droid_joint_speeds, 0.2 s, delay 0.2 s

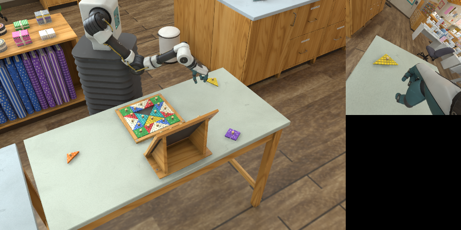R joints 31 -7 90 4 -84 -16, 581 -149 85, 0 0 -100, 95 32 0, 22, tips 15 21 125, 15 73 125, 6 43 74, -10 40 66, -22 39 59. Torso joints 403. Base. Camera 648 -1643 1182, -12 73 -68, 99 14 -2

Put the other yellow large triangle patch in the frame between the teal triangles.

[0.42, -0.10, -0.77, 0.31, 0.20, -0.61, 0.77, 0.000, 0.000, 0.000, 0.000, 0.000, 0.000, 0.000, 0.000, 0.000, 0.000, 0.000, 0.000, 0.000, 0.000, 0.000, 0.000, 0.000, 0.000, 0.00]
